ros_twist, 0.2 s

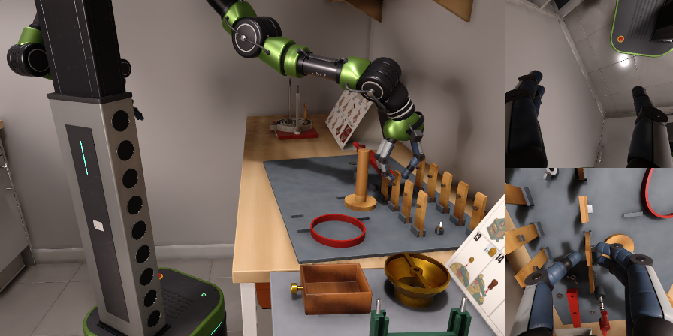R 49 -882 986, -2 3 -100, -59 80 3, 23, tips 0 -21 145, 12 19 147, -12 19 147. L 190 219 961, 30 0 -95, -95 0 -30, 126, tips 0 75 145, 12 -74 147, -12 -74 147. Base. Camera -854 -1028 1339, 79 49 -36, 51 -86 -4

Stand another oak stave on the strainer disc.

right_twist: {linear: {x: -0.002, y: 0.002, z: -0.005}, angular: {x: 0.02, y: 0.00, z: 0.00}}
right_gripper: {position: 0.023}
right_thumb: {thumb_x: 0.000, thumb_y: 0.000, thumb_z: 0.000}
right_index: {index_x: 0.000, index_y: 0.000, index_z: 0.000}
right_middle: {middle_x: 0.000, middle_y: 0.000, middle_z: 0.000}
left_twist: {linear: {x: 0.000, y: 0.000, z: 0.000}, angular: {x: 0.00, y: 0.00, z: 0.00}}
left_gripper: {position: 0.126}
left_thumb: {thumb_x: 0.000, thumb_y: 0.000, thumb_z: 0.000}
left_index: {index_x: 0.000, index_y: 0.000, index_z: 0.000}
left_middle: {middle_x: 0.000, middle_y: 0.000, middle_z: 0.000}
cmd_vel: {linear: {x: 0.000, y: 0.000}, angular: {z: 0.00}}
